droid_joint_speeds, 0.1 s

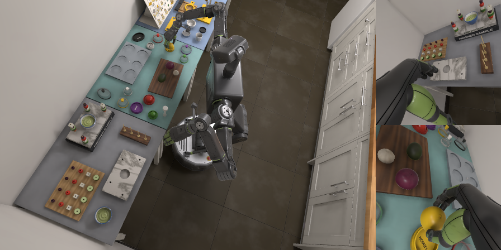R joints 22 100 -52 90 143 -47 -82, 346 -508 93, -1 1 -100, 68 73 0, 44, tips 15 17 124, 24 76 125, 7 76 125, -10 43 56, -22 42 51. L joints 107 93 -55 133 -83 105 -131, 292 364 387, 0 -1 -100, -98 -19 0, 96, tips 15 12 123, 21 -106 124, 4 -106 125, -13 -107 122, -28 -104 102. Torso joints 430. Base. Camera 372 840 1593, -10 -41 -91, -99 -2 12

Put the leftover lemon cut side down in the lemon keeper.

[0.00, 0.01, -0.01, 0.02, 0.01, 0.01, 0.00, 0.69, 0.010, 0.001, 0.004, 0.000, 0.000, 0.000, 0.000, 0.000, 0.000, 0.000, 0.000, 0.000, 0.000, 0.000, 0.000, 0.00, 0.02, 0.00, 0.00, 0.01, -0.01, -0.01, 0.00, 0.000, 0.000, 0.000, 0.000, 0.000, 0.000, 0.000, 0.000, 0.000, 0.000, 0.000, 0.000, 0.000, 0.000, 0.000, 0.000, 0.043, -0.162, -0.01]
